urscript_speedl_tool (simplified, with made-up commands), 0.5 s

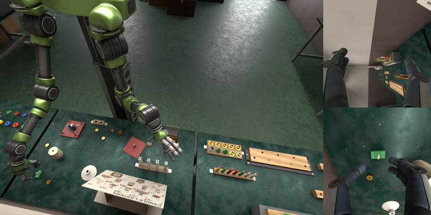R -772 1102 273, 0 100 0, 11 0 99, 52, tips 0 -35 146, 12 34 147, -12 34 147. L 84 766 268, 59 14 -79, -8 99 12, 126, tips 0 75 145, 12 -74 147, -12 -74 147. Base. Camera 1176, 2 81 58, 100 -3 0

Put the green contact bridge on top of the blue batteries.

right: speedl(in_tool([0.014, 0.006, 0.070, 0.00, 0.00, 0.09]), a=5)
right: rq_move(149)
right: set_thumb([0.000, 0.000, 0.000])
right: set_index([0.000, 0.000, 0.000])
right: set_middle([0.000, 0.000, 0.000])
left: speedl(in_tool([0.000, 0.000, 0.000, 0.00, 0.00, 0.00]), a=5)
left: rq_move(0)
left: set_thumb([0.000, 0.000, 0.000])
left: set_index([0.000, 0.000, 0.000])
left: set_middle([0.000, 0.000, 0.000])
set_base([0.000, 0.000, 0.000])
